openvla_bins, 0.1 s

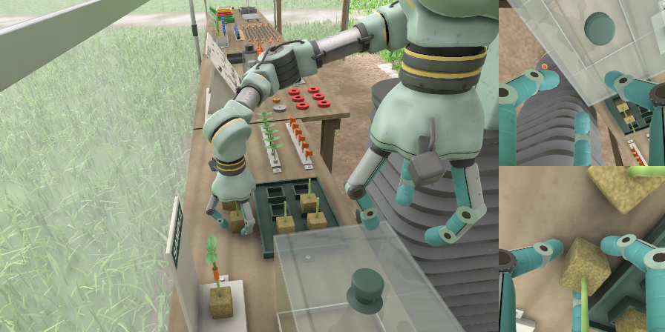R -27 131 765, 7 84 53, 100 -9 2, 47, tips 0 -30 145, 29 14 146, -29 14 146. L 170 53 359, 7 84 54, -99 11 -4, 54, tips 0 35 147, 30 -18 147, -31 -17 147. Base. Camera 539, -7 -84 -54

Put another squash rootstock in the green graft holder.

128 128 128 128 128 128 94 128 127 128 128 128 128 128 128 128 128 128 128 128 128 128 98 128 128 128 128 128 128 128 128 128 128 128 128
